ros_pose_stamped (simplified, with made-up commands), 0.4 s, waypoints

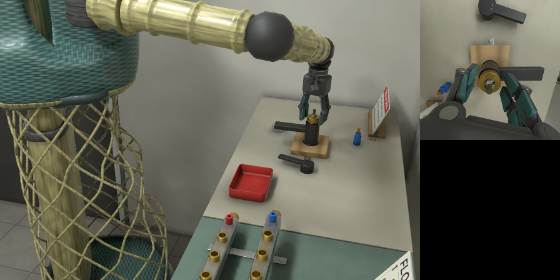R 766 -154 124, 0 0 -100, -75 66 0, 56. Base. Camera 203 -1614 842, 12 87 -47, 99 -14 0
pose: {position: {x: 0.7658, y: -0.1542, z: 0.1237}, orientation: {x: -0.412, y: 0.911, z: -0.001, w: 0.000}}
gripper: {position: 0.0565}
base: {forward: 0.0000, left: 0.0000, turn_left: 0.000}

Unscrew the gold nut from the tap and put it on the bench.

pose: {position: {x: 0.7662, y: -0.1543, z: 0.1235}, orientation: {x: -0.094, y: 0.996, z: 0.000, w: 0.000}}
base: {forward: 0.0006, left: -0.0001, turn_left: 0.000}
